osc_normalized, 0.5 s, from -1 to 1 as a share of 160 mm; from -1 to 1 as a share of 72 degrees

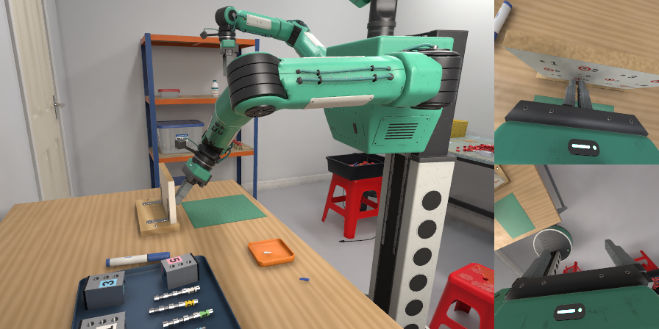R 443 -444 417, 0 0 -100, 0 -100 0, 110. L 640 -1 57, 58 12 -80, 21 -98 0, 6. Base. Camera 588 904 406, -16 -95 -26, -99 17 1

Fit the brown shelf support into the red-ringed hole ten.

[-0.002, 0.000, 0.001, 0.000, 0.000, 0.000, -1.00, -0.007, -0.002, 0.000, 0.006, -0.003, -0.001, 0.62, 0.000, 0.000, 0.000]
